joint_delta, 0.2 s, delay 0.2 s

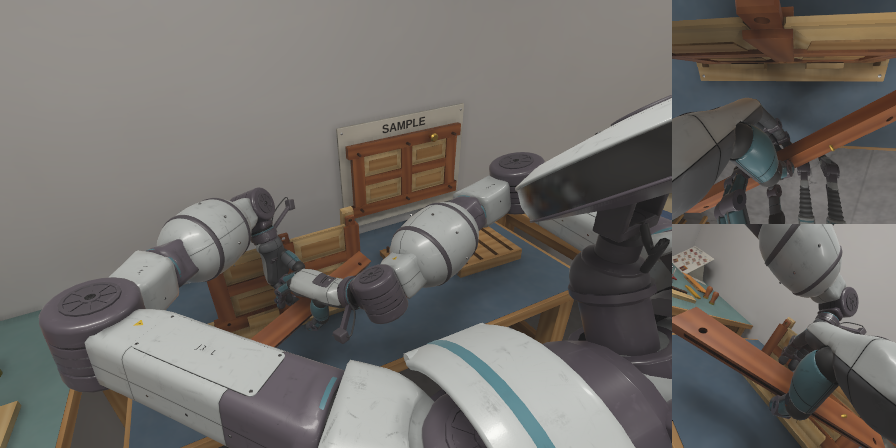R joints 117 14 -101 124 15 -78 94, 595 255 1010, 43 25 -87, 74 45 50, 60, tips 22 17 153, 34 98 155, 9 98 155. L joints 123 50 -100 91 116 -96 77, 647 211 1002, -76 -46 -47, -34 -34 88, 16, tips 21 -37 153, 34 -73 155, 9 -74 155. Torso joints 430. Base. Camera -65 370 1610, 82 -28 -50, -37 -93 -9

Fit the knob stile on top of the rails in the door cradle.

R513506515520520486495502t500500500i500501500m500501500 L502500501501501498501485t502478493i498512496m499512495 B500500500
